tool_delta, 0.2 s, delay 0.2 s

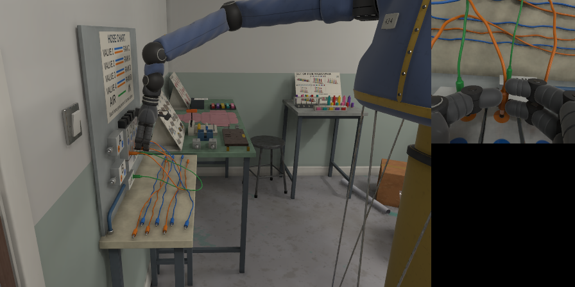R -276 430 1212, -19 98 -4, 6 -3 -100, 3, tips 0 -13 159, 15 12 160, -15 14 162. Base. Camera 606, 0 32 95, 100 -1 0

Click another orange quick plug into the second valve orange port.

R490500502500499500497t500513491i500490494m500485492 B500500500
